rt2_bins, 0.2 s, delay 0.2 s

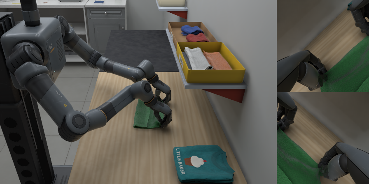R 604 -87 28, -3 0 -100, 100 2 -3, 0, tips 17 50 119, 24 54 125, 6 57 126, -13 49 121. L 626 101 17, -2 0 -100, -98 19 3, 0, tips 18 -44 121, 25 -60 125, 6 -58 124, -13 -52 121. Base. Camera 477 -1061 782, 1 86 -51, 100 -1 0

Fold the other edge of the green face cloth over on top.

0 128 129 133 128 119 126 255 128 128 128 128 128 128 128 128 128 128 128 128 127 128 135 127 121 126 255 128 128 128 128 128 128 128 128 128 128 128 128 128 128 128
